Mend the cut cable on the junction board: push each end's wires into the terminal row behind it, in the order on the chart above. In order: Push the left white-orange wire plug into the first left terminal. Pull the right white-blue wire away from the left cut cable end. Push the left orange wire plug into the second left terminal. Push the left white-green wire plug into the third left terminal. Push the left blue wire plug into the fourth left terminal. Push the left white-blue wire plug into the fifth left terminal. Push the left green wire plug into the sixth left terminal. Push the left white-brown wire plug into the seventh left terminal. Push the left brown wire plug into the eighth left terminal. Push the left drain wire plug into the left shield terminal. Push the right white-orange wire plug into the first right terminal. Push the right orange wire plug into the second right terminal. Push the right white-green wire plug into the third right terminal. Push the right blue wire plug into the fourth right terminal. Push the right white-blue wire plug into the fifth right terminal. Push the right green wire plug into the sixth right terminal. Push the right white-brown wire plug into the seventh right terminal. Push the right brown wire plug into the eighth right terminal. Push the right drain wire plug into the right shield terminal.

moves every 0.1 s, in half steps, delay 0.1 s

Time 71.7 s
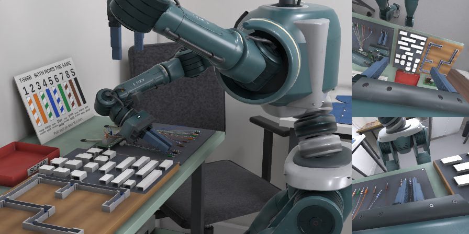C517 R498639626580550467462500407013e512589684 L472565586500600500466500406110e484528514

R508506498
hold
R501502497
R498502496
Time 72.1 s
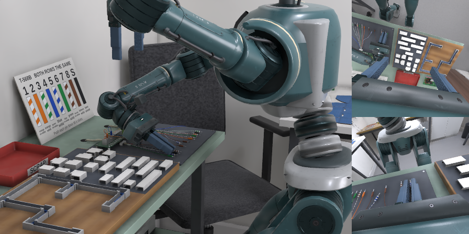C517 R499640625581548467462500407007e513590685 L472565586500600500466500406110e484528514

R498502496495500503500
R499502498487500506500
R500506500479500508500
R501508502478500509500
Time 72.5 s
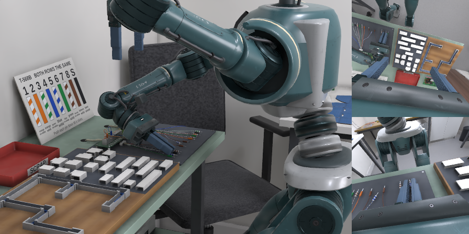C517 R499640625580548464462494408007e514591685 L472565586500600500466500406110e484528514

R501508502486500507500
R500504500
hold
hold
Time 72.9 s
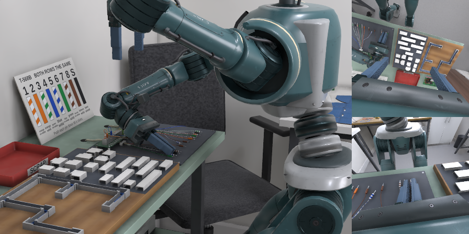C517 R499641625578548460463484408007e515593688 L472565586500600500466500406110e484528514

hold
hold
R499504498500502500493
hold
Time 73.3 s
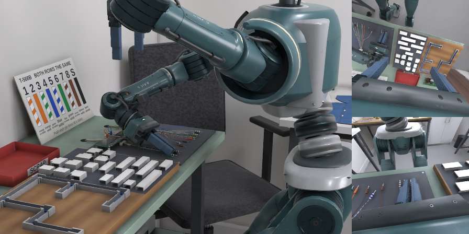C517 R499641625578548460463484408007e515593688 L472565586500600500466500406110e484528514

R500504500501500502500
hold
hold
R497496504505498506500
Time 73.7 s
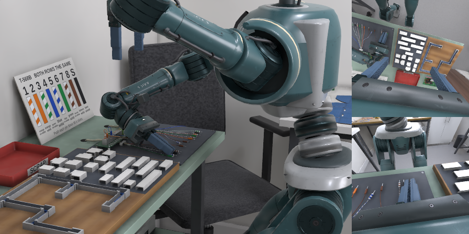C517 R499641625578548460463484409003e515593688 L472565586500600500466500406110e484528514

R493488508510494515500
R486478516514490524500
R483474524514488529500
R478472528516488532500
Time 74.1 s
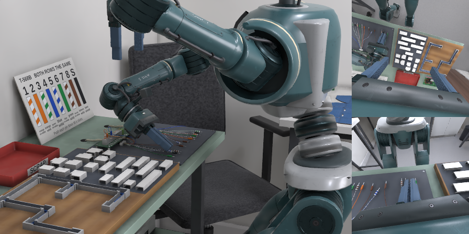C517 R497638627573560468469487406003e514588690 L472565586500600500466500406110e484528514

R477474531514486533500
R476474534516486532500
R477476536516486532500
R475478535514484533500e504448522
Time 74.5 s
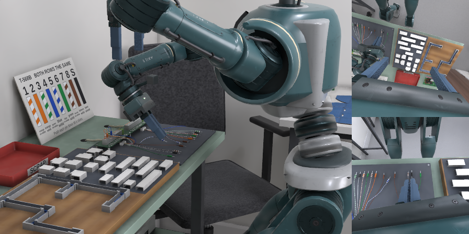C517 R493632634559578481481491402003e514579694 L472565586500600500466500406110e484528514

R473480531512484534500
R471484528508484534500
R469492524503484534500
R468494520500484536500
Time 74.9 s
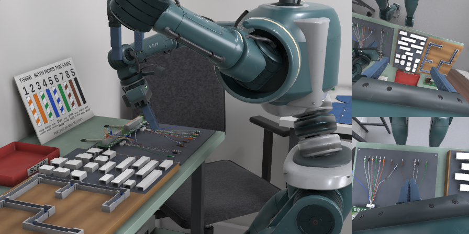C517 R487629640540591493494495400003e515569699 L472565586500600500466500406110e484528514

R467494519500484536500
R468496520500484536500
R466496521500484536500
R466496521500484536500
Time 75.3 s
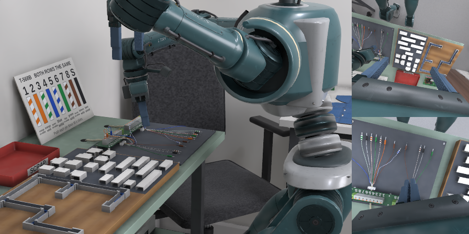C517 R480628644516599496507495400003e518566704 L472565586500600500466500406110e484528514

R465496519500484536500
R465498519500482536500
R464498518499482534500
R463502516497484535500
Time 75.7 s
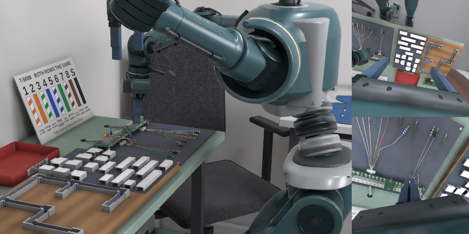C517 R473627648491599496521498402003e522564710 L472565586500600500466500406110e484528514

R461508512494484534500
R458512510492484533500
R456514506490482534500
R462514505490484529500
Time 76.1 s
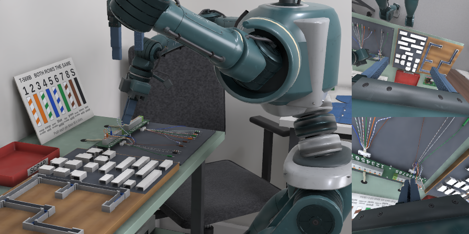C517 R464629651468594488532499405003e527567715 L472565586500600500466500406110e484528514

R470512503493488521500
R481506503495494513500
R489504501497496508500
hold
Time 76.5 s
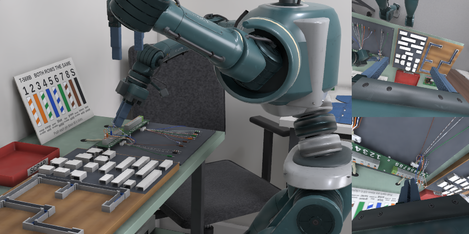C517 R459631651456588481540500408003e531571718 L472565586500600500466500406110e484528514

hold
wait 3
R502500499
hold
hold
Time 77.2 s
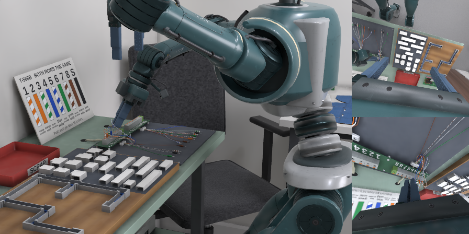C517 R459631651456587480540500409003e531571718 L472565586500600500466500406110e484528514

hold
R500504500
R500506500
R500510500
R500510500
R500512500
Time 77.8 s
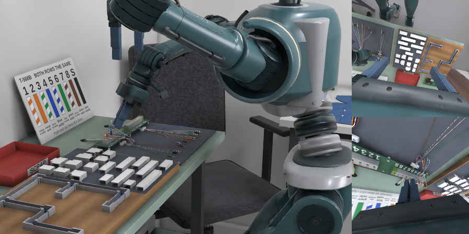C517 R459632651456587480540500408003e531572718 L472565586500600500466500406110e484528514

R498508501
R498506501
R500506500
hold
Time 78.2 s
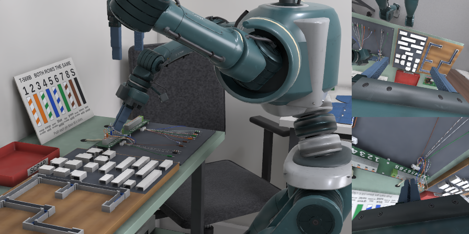C517 R459634651456587480540500409003e531573718 L472565586500600500466500406110e484528514

R502504499
hold
hold
R502508499
R500512500
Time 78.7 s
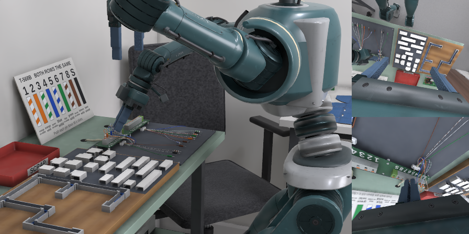C517 R459634651455587480540500408003e531573718 L472565586500600500466500406110e484528514

R500514500
R500514500
R500512500
hold
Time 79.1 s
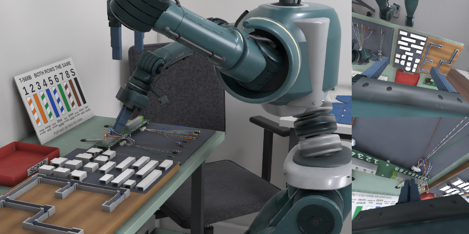C517 R459636651455587480540500408003e531574718 L472565586500600500466500406110e484528514

hold
R502504499
R502502499
R502500499
R502498499
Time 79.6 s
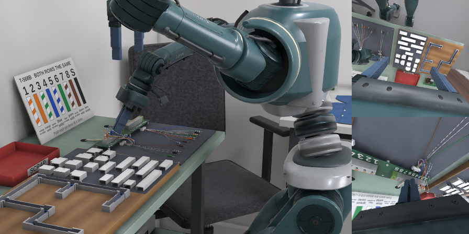C517 R459636651455587480540500408003e531574718 L472565586500600500466500406110e484528514

hold
R500498500500500500510
R500498500500500500507
hold
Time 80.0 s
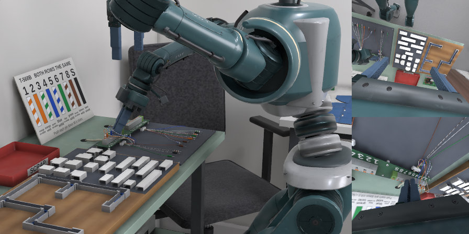C517 R459636651456587480540500408004e531573718 L472565586500600500466500406110e484528514

hold
hold
hold
R505488502503506492500
R512478501505510484500
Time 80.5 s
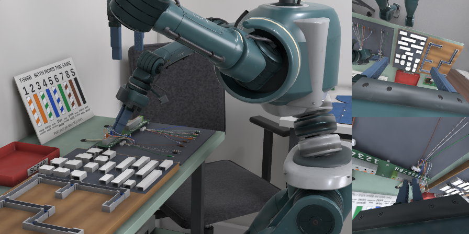C517 R459635651456587480540500408010e531573718 L472565586500600500466500406110e484528514

R515472499508514476500
R520476495509518469500
R523482489507520465500
R526488481506520466500
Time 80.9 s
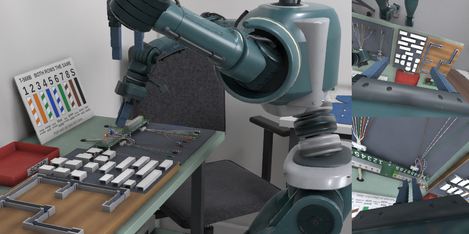C517 R462631651468594489531499405010e526568714 L472565586500600500466500406110e484528514

R527492478506520466500
R527494478506518466500
R524494477504518467500
R524494477504520467500
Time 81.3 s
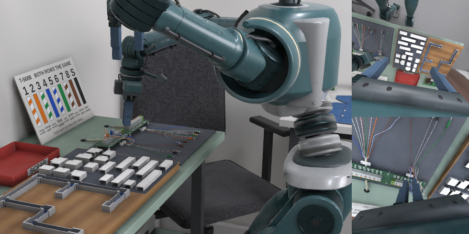C517 R467629647491600496517498401010e519566706 L472565586500600500466500406110e484528514

R527494478506520466500
R525496479506520466500
R524502477501520466500
R524508477497518466500
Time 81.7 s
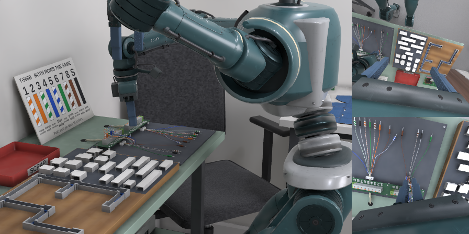C517 R472627642515599499502499400010e514565698 L472565586500600500466500406110e484528514

R525512479495518467500
R525514479495520467500
R524516477494520465500
R524516477492518466500
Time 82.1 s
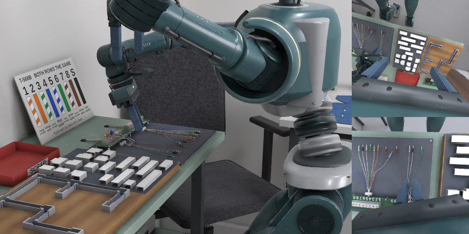C517 R477629638538592493488498401010e511570692 L472565586500600500466500406110e484528514

R523514478493518468500
R523514480493520468500
R523516480492520466500
R523518480492520466500
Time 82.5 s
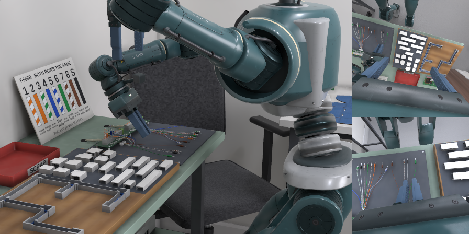C517 R482632633558580483474498404010e510577687 L472565586500600500466500406110e484528514

R521518479491518469500
R522520480490518471500
R517518485490516476500
R514514488490512480500
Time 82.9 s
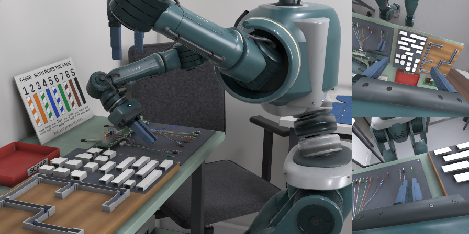C517 R487636629571563469461500408010e511584683 L472565586500600500466500406110e484528514

R507506492494508487500
R505504496
hold
hold
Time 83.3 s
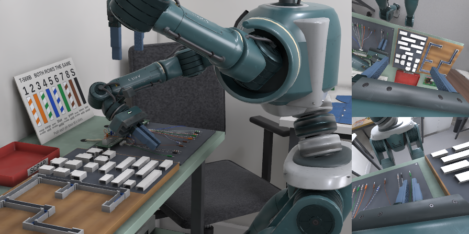C517 R489638627575554462455500411010e512589682 L472565586500600500466500406110e484528514

hold
hold
R511502495498496496500
R522504487497494495500
R532506480496492493500
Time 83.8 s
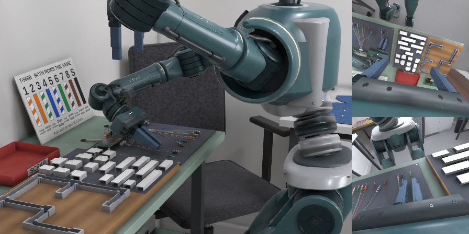C517 R491638626576553463456500410010e512589682 L472565586500600500466500406110e484528514

R533508481496492493500
R529510486496492493500e500508496
R520510490
R508508494
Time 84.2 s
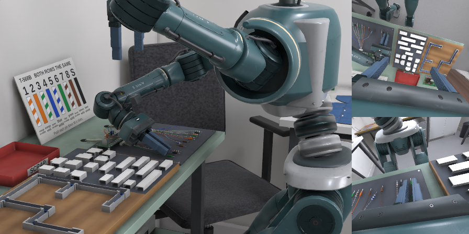C517 R497640623580549466461500408010e513592681 L472565586500600500466500406110e484528514

R504508498
R502506499
R500504500
hold
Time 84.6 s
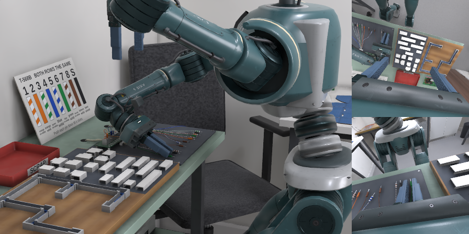C517 R498641623581548466461500408010e513592681 L472565586500600500466500406110e484528514

hold
R500502500500500500489
hold
hold
hold
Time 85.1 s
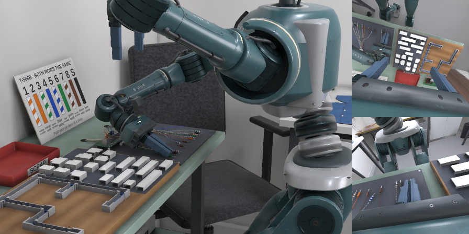C517 R498641623581548466461500408004e513592681 L472565586500600500466500406110e484528514

R498498501503498505500
R495492504504494513500
R491482513506490522500
R486476522508486525500
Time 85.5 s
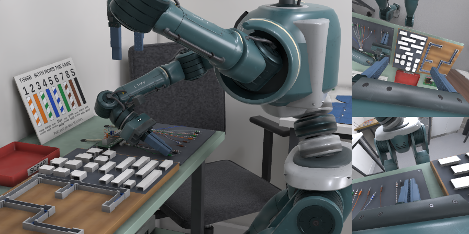C517 R497640623579554469464500407003e512591682 L472565586500600500466500406110e484528514

R483472528510484529500
R482474531509484531500
R482476536507484532500
R481476538506484530500
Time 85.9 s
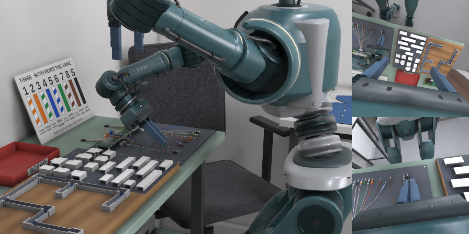C517 R494635629568571481475499403003e512583687 L472565586500600500466500406110e484528514

R478476537509482531500
R480476537509482531500
R478480533507484532500
R477486529502484532500
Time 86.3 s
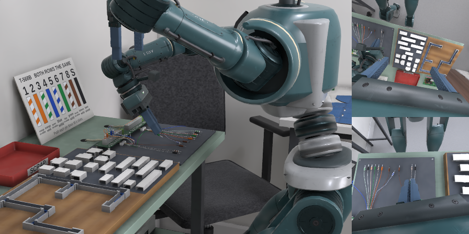C517 R489630637551585493487499401003e512574694 L472565586500600500466500406110e484528514

R474492524501484533500
R472494520498484532500
R471496519498484532500
R469496519498484532500
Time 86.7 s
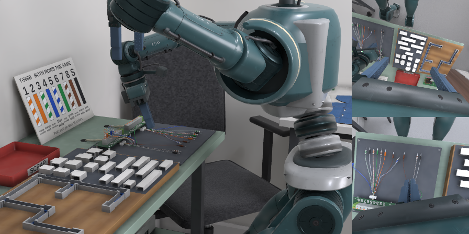C517 R484628642531595497499497400003e515569699 L472565586500600500466500406110e484528514

R469496518499484534500
R469496518499484534500
R469496519498484532500
R468496520498484532500
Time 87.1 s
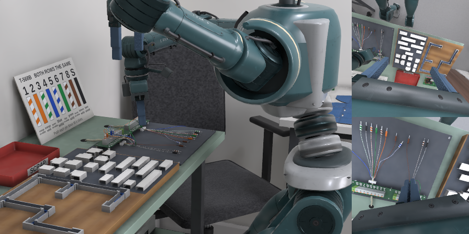C517 R477627645507600498512497401003e518567705 L472565586500600500466500406110e484528514

R469498518496484533500
R469500518497482535500
R467502519496484533500
R466506517493484532500
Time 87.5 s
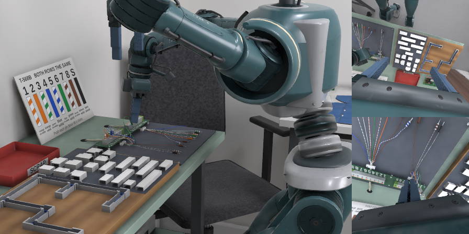C517 R471627649484599495524499403003e523567711 L472565586500600500466500406110e484528514

R465512515491484531500
R463514516490484529500
R465512515491486527500
R471510510494488523500
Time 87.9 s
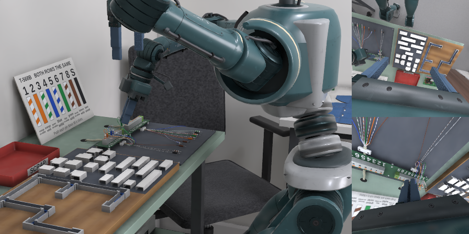C517 R463629652464592486535499406003e530570717 L472565586500600500466500406110e484528514

R481506507495492516500
R491504504497496508500
R495502503498498505500
hold
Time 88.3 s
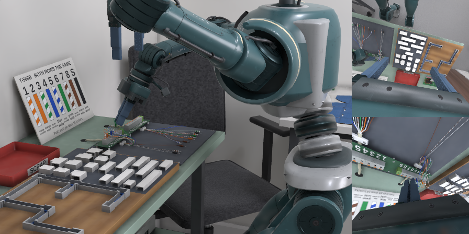C517 R460631654456588481540500408003e533573720 L472565586500600500466500406110e484528514

R500500500500500500500
R500500500
hold
hold
R500504500
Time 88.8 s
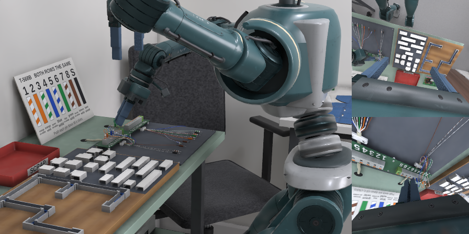C517 R460631654455587481540500408003e534573720 L472565586500600500466500406110e484528514

R500506500
R500510500
R500512500
R499512498
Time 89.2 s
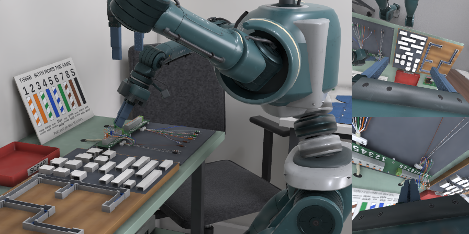C517 R460632654455587481540500408003e534574720 L472565586500600500466500406110e484528514

R499508498
R500506500
R500506500
R501506502
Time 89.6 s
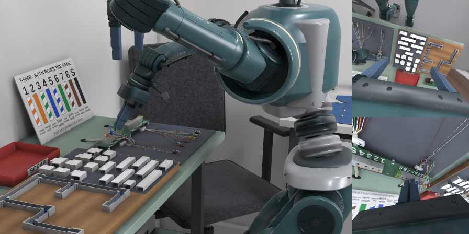C517 R460634654455587480540500408003e533574720 L472565586500600500466500406110e484528514

hold
hold
R500508500
R500512500
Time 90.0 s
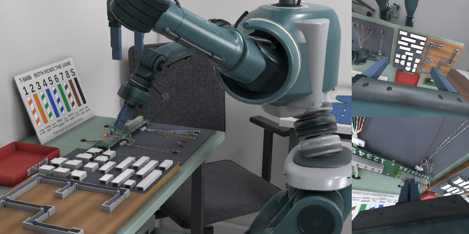C517 R459634654455587480540500408003e534575720 L472565586500600500466500406110e484528514

R500514500
R500516500
R500512500
Re496496497
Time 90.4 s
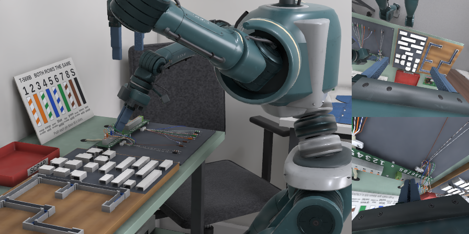C517 R459635654455587480540500408003e534575720 L472565586500600500466500406110e484528514

hold
hold
R500506500
R500502500
